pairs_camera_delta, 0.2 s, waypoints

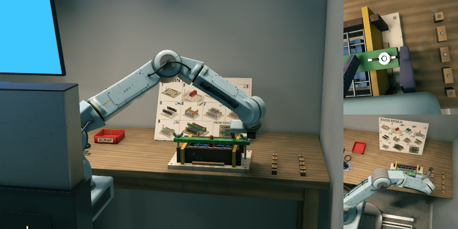R 303 80 1844, 16 50 85, 98 3 -20, 66. Base. Camera 631, -2 -97 -24

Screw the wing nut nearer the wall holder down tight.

position x=+0 y=-2 z=+1 rotation rx=-8.8 ry=+0.2 rz=+1.8 | base forward=+0 left=+0 turn_left=+0.0
